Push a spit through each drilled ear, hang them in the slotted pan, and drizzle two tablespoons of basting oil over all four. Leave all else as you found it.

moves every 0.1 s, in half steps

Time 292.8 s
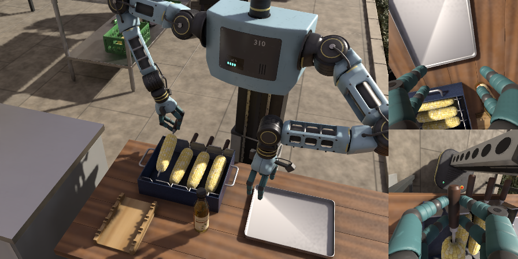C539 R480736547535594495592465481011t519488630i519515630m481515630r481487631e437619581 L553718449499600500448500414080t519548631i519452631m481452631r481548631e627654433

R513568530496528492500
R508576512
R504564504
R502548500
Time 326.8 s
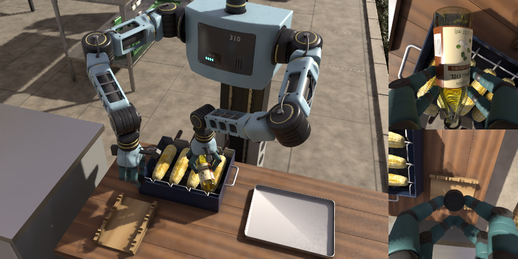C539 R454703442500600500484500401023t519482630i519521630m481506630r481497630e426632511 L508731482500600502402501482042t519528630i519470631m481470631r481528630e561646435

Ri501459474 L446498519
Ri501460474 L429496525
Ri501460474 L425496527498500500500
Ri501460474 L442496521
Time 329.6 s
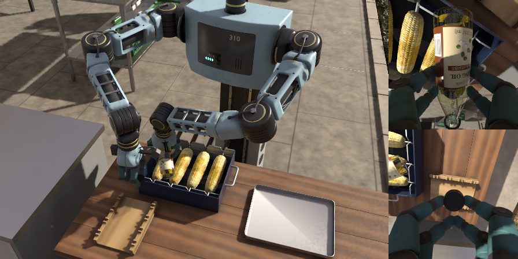C539 R454703442500600500484500401023t519482630i519521630m481506630r481497630e426632511 L473725494495595529402500482042t519528630i519470631m481470631r481528630e544654447

Ri501460474
Ri501460474
Ri501460474
Ri501460474
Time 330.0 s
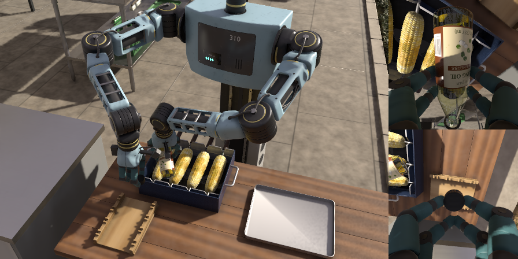C539 R454703442500600500484500401023t519482630i519521630m481506630r481497630e426632511 L473725493494595529402500482042t519528630i519470631m481470631r481528630e544654447

Ri501460474
Ri501460474 L510494490504494504500
Ri501460474 L521488474510486512500
Ri501460474 L537482451520474522500
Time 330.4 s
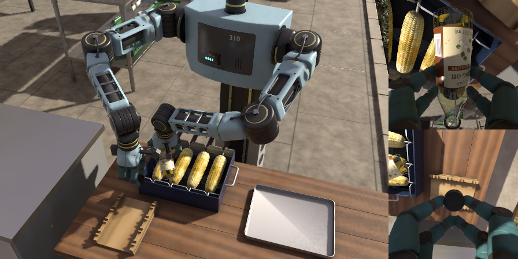C539 R454703442500600500484500401023t519482630i519521630m481506630r481497630e426632511 L474724492492595531402498479042t519528630i519470631m481470631r481528630e547654445

Ri501460474 L551476429527466531500
Ri501460474 L562474415533458537500
Ri501460474 L566476411537456539500
Ri501460474 L564482411539456539500
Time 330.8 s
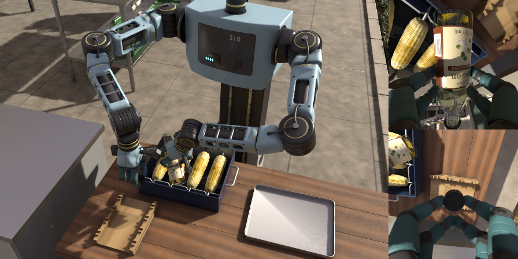C539 R454703442500600500484500401023t519482630i519521630m481506630r481497630e426632511 L482720479465583543411485456042t519528630i519470631m481470631r481528630e573657437

Ri501460474 L562488411541458537500
Ri501460474 L562496411543462537500
Ri501460474 L560504411545464537500
Ri501460474 L562510411547464535500
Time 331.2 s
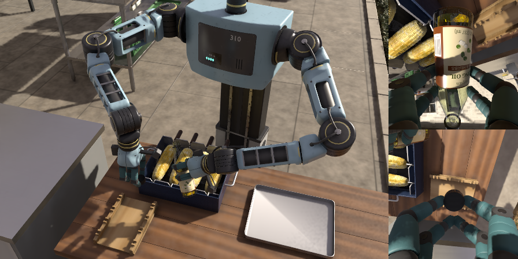C539 R454703442500600500484500401023t519482630i519521630m481506630r481497630e426632511 L492718464438560550428482433042t519528630i519470631m481470631r481528630e598661441

Ri501460474 L560514411549466535500
Ri501460474 L560518413551468535500
Ri501460474 L558524415553472537500
Ri501460474 L549542427545476533500
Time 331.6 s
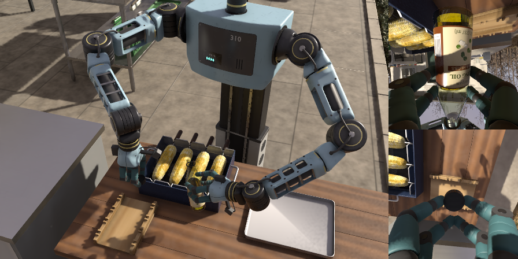C539 R454703442500600500484500401023t519482630i519521630m481506630r481497630e426632511 L502721449419531551445493417042t519528630i519470631m481470631r481528630e608670450

Ri502460474 L535568449533482527500
R514502504i502460474 L519586472520488516500
R538506505i502460474 L506590492
R572510505i502460474 L500574504
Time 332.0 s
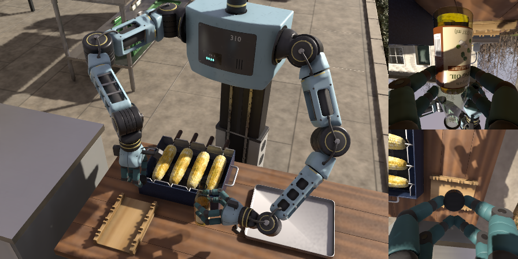C539 R456704442500600501484500401023t519482630i519521630m481506630r481497630e427632511 L507734441412512546453500412042t519528630i519470631m481470631r481528630e599679456

R602514504i502460474 L496554506
R622516504i502460474 L498534506
R632518505i502460474 L500518504
R634518505i502460474 L500506504
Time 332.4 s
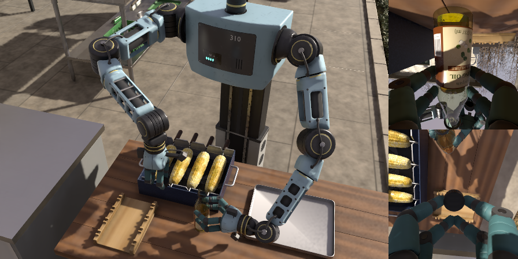C539 R475706442499600501484501401023t519482630i519521630m481506630r481497630e434634504 L506742441412512547453500412042t519528630i519470631m481470631r481528630e591682457

R634518505i502460474
R620516506i502460474
R600512506i502460474
R568508505i502460474
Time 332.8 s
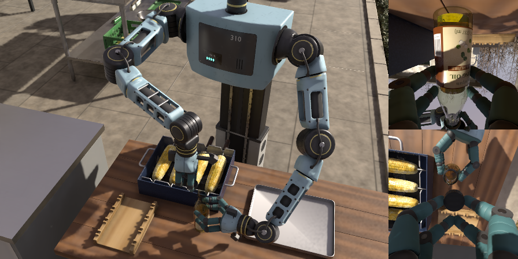C539 R496709442499600501484501401023t519482630i519521630m481506630r481497630e445637496 L506742441412512547453500412042t519528630i519470631m481470631r481528630e591682457

Ri502460474
Ri502460474
Ri502460474
Ri502460474
